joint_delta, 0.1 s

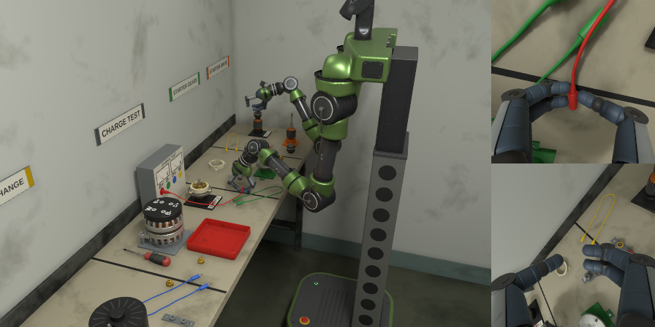R joints 25 9 133 49 -78 117, 581 -330 259, 71 -7 -70, -52 -72 -46, 25, tips 0 -22 130, 12 21 131, -12 21 131. L joints -27 0 113 -23 -79 -146, 481 61 0, 1 0 -100, 99 15 1, 8, tips 0 14 129, 12 -12 131, -12 -12 131. Torso joints 619. Base. Camera -121 1607 964, 32 -84 -44, -94 -35 -2

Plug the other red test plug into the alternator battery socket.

R500501499500500500501t500500500i500500500m500500500 L501499496503501500492t500497498i500502498m500503498 B500500500
